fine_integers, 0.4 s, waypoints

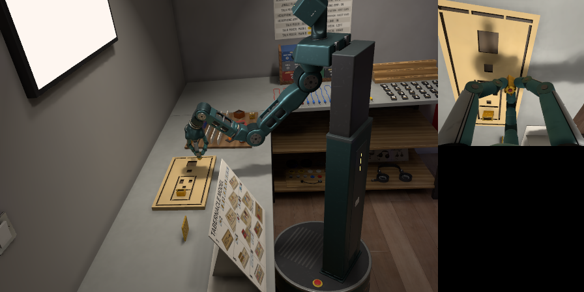R 484 322 116, -3 -3 -100, -99 -16 3, 14, tips 0 -15 151, 13 8 152, -14 8 152. Base. Camera -633 1379 992, 60 -64 -48, -77 -63 -11
48365,32221,11565,23659,-20098,-24,1426,0,-1541,15143,1314,758,15219,-1361,786,15219,0,0,0

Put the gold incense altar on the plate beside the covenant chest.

46503,44093,9240,26781,-15950,-79,0,0,-557,14715,-86,-84,14372,58,-67,14367,0,0,3
